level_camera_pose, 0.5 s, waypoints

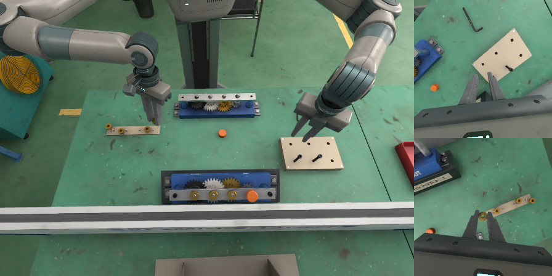R -194 607 373, -10 98 -19, -87 0 49, 24. L 306 602 305, -1 100 1, 86 1 -52, 28. Base. Camera 736, -1 90 44, 100 1 0
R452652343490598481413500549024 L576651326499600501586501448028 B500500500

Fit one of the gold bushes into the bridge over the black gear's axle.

R478647367490598482413500549001 L596655313500600500597500474028
